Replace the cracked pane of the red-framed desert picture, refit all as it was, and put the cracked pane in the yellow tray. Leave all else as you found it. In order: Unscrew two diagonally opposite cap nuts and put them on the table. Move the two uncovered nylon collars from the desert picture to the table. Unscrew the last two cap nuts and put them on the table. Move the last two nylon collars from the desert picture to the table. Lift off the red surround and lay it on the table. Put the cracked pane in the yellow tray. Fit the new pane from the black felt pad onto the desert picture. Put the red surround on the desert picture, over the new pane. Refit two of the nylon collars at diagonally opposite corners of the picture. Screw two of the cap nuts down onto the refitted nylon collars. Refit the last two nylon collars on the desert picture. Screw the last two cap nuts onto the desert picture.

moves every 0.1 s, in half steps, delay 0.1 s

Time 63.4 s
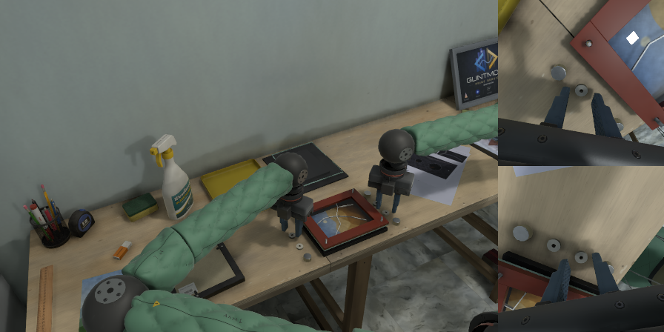C537 R581704460500600500586500449033e703653488 L511705443500600500580500440033e430646346

R498430494500530500513 L499426503500524500487e502472506
R488438487500532500500 L496432506500528500500e503478507
R472456475500532500500 L487448516500528500500e505484511
R455476458500532500500 L479466528500526500500
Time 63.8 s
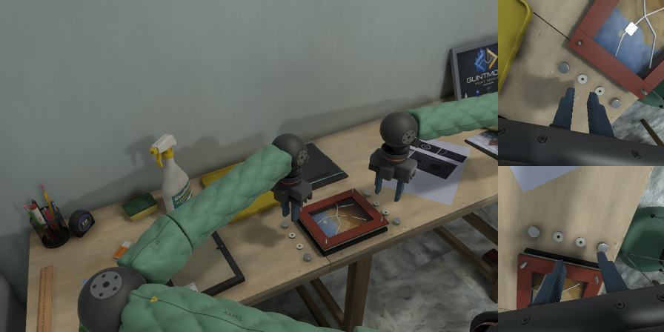C537 R578692457500600500572500431046e699646489 L509691445500600500567500426020e431640346

R440494444500532500500 L472484537500526500500
R430510434500534500500 L466494544500528500500
R430518434500532500500e399510511 L465502542500528500500
R433522437500532500500e406508508 L469506541500526500500
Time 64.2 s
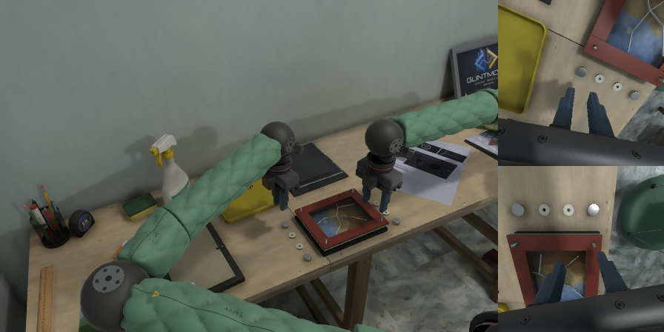C537 R564694445500600500554500416046e680646491 L502690453501600500551500414020e431640349

R449520450500528500500 L476508531501524502500e506508519
R467516466500522500500 L485508521501518502500
R483508481500514500500 L494502511501512502500
R496504491
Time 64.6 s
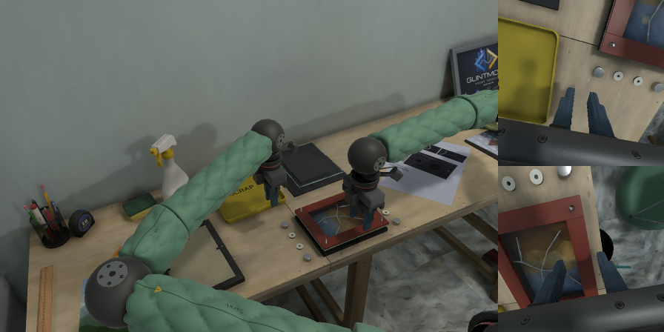C537 R556697437501600500540500408046e669646492 L498692458500600500540500408020e432641351

R501498497499502503500
hold
hold
R502508499
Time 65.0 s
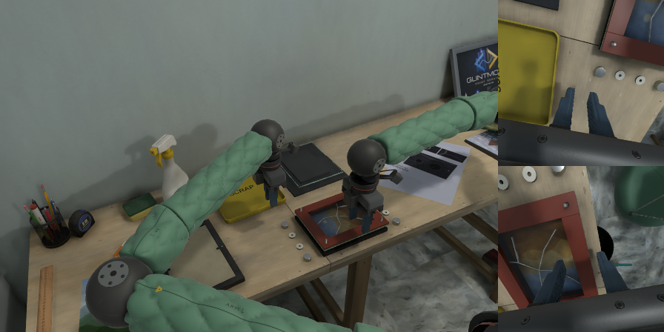C537 R555698436500600500538500408046e668647492 L498692459500600500538500408020e432641351

R503520501
R503526501
R502526499
R504520498
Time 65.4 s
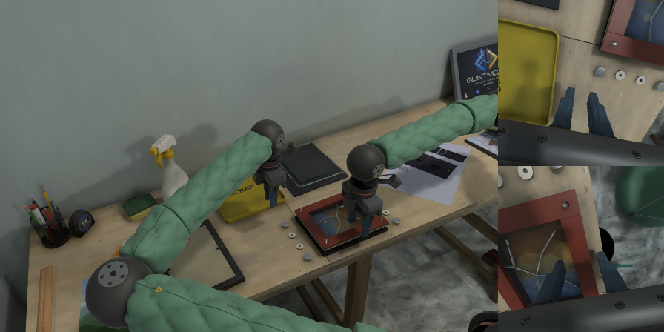C537 R555702437500600500538500408046e668649492 L498692459500600500538500408020e432641351

R504510498
R502502499
hold
R502498499500500500460
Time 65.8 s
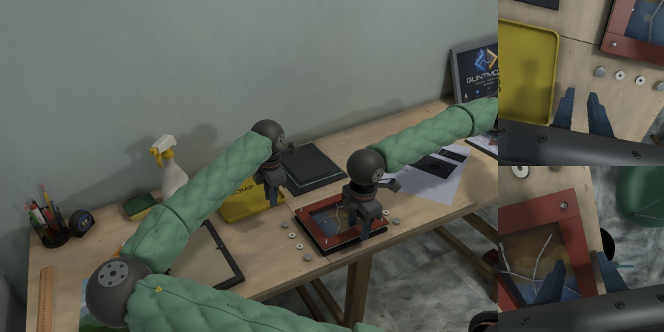C537 R555705437500600500538500408046e668651492 L498692459500600500538500408020e432641351

R504498498500500500460
R504498498500500500460
R502496499500500500460
hold
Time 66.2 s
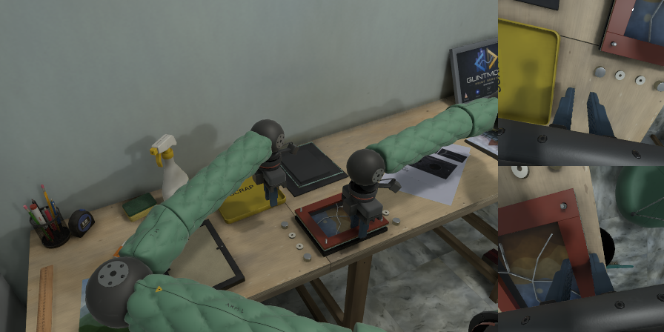C537 R555705437500600500538500408026e668651492 L498692459500600500538500408020e432641351

hold
hold
R502492499
R502486499
R502476499
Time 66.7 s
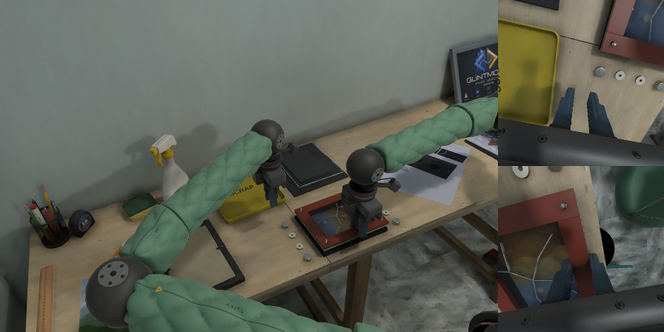C537 R555704437500600499538500408026e668651492 L498692459500600500538500408020e432641351

R502470499
R501468497
R501470497
R502480499
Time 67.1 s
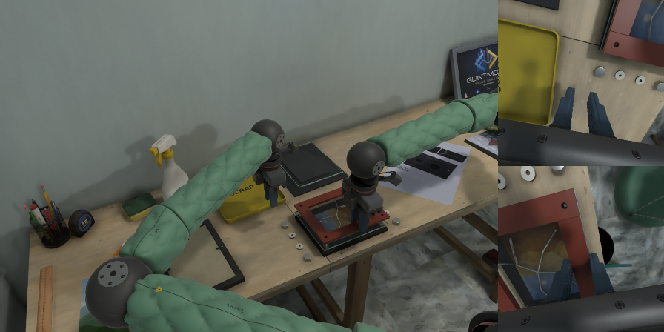C537 R555699437500600500538500408026e668648492 L498692459500600500538500408020e432641351

hold
hold
R502494499
R504492498
R512490502
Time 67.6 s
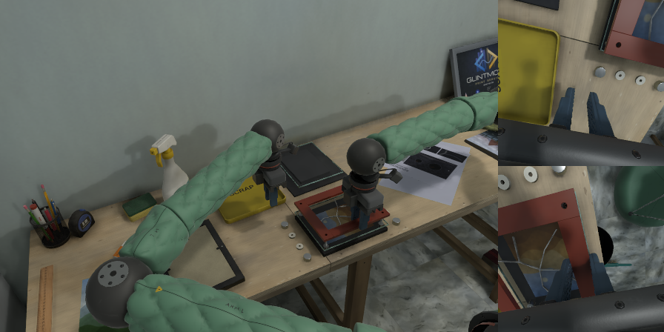C537 R555697437500600499538500408026e668647492 L498692459500600500538500408020e432641351

R523490508
R541490516
R561490522
R583492533e596498493
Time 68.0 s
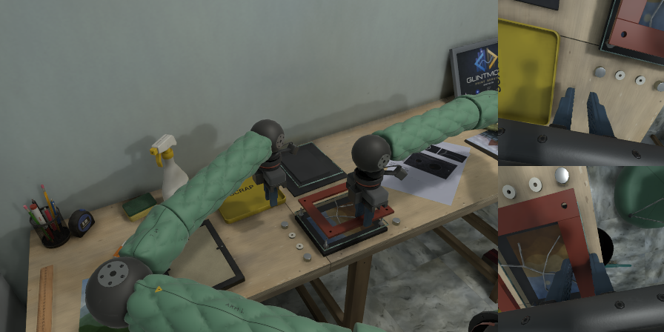C537 R561696439500600500538500408026e677647492 L498692459500600500538500408020e432641351

R598492538
R605492541
R606494543
R603498540502500499500
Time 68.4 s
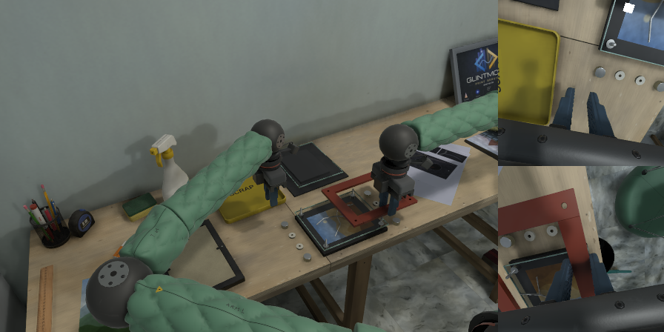C537 R579695446499600500538500408026e697646489 L498692459500600500538500408020e432641351

R603500540
R603504540e620506455
R602506543e618506450
R588510535e599510453
